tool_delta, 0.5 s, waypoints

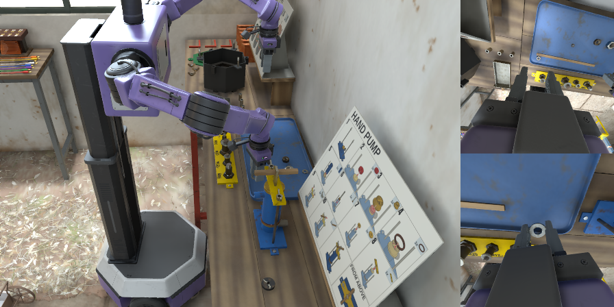R 110 877 1006, 1 100 0, 35 0 -94, 31. L 149 661 1384, 0 100 0, 9 0 -100, 36. Base. Camera 931, 1 62 79, 100 -2 0

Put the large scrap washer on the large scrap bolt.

R429430467500499500469 L500500499500500500500 B500500500
